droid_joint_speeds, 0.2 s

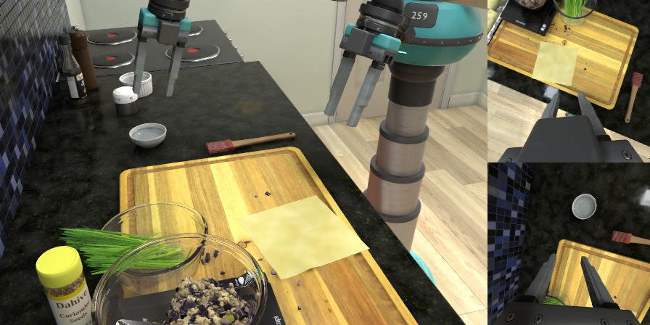R joints 94 -20 86 85 88 80 66, 473 -391 191, 15 -24 -96, -73 62 -27, 49. L joints 91 21 -85 110 74 -83 68, 409 -51 180, 33 -19 -93, -37 -93 6, 37. Torso joints 329. Camera 1087 133 517, -74 -41 -53, -47 88 -2

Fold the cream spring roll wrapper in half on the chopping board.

[-0.11, -0.16, 0.04, -0.11, 0.05, -0.07, -0.50, 0.44, -0.22, 0.22, -0.18, 0.34, -0.60, 0.37, -0.19, 0.60, 0.000]
